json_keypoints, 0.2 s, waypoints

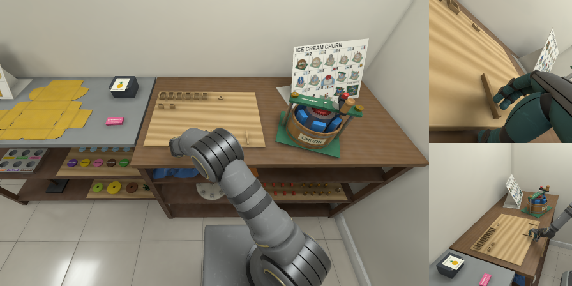R 544 189 863, 24 -20 -95, 72 -62 31, 40, tips 13 13 105, 20 66 105, 5 66 105. Base. Head 0 52. Camera 14 159 1543, 62 0 -79, 0 -100 0
{"arm": {"points": [515.4, 213.8, 976.6, 522.3, 207.9, 853.2, 565.8, 170.8, 872.0], "thumb": [12.7, 13.0, 104.6], "index": [19.8, 66.0, 105.4], "middle": [5.4, 65.6, 105.3]}, "base": [0.0, 0.0, 0.000], "head": [-0.001, 0.909]}

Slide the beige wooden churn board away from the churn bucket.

{"arm": {"points": [521.6, 213.3, 972.5, 528.7, 207.6, 849.1, 571.9, 170.8, 867.8], "thumb": [12.6, 13.1, 104.6], "index": [20.0, 65.4, 105.5], "middle": [5.4, 66.0, 105.2]}, "base": [0.5, 0.4, 0.000], "head": [-0.003, 0.908]}
